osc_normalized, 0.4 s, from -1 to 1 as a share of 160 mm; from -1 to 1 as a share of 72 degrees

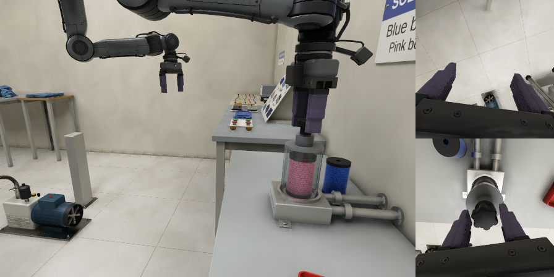R 453 -533 197, 0 0 -100, -35 -94 0, 49. L 409 220 220, 1 -5 -100, -90 -43 1, 94. Base. Camera 67 -870 297, 42 87 -27, 90 -43 0

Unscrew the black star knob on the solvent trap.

[-0.003, 0.000, -0.005, 0.000, -0.001, -0.474, -0.04, 0.000, 0.000, 0.000, 0.000, 0.000, 0.000, -1.00, 0.000, 0.000, 0.000]
